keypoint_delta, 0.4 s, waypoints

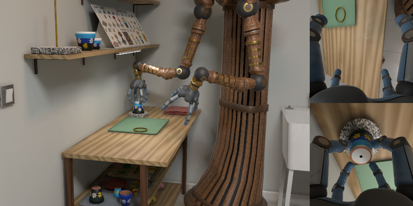R -127 540 2948, 1 100 -1, 38 -1 -93, 73, tips 0 -46 179, 46 0 179, 0 46 178, -47 0 178. L 152 447 2200, -38 79 48, 87 13 48, 195, tips 0 110 179, 110 0 179, 0 -110 179, -110 0 179. Base. Camera 1459, 0 18 98, 100 -1 0

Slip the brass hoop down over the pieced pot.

R503479491485498523504500478t500486500i514500500m500514500r486500500 L500500500500500500500500500 B500500500
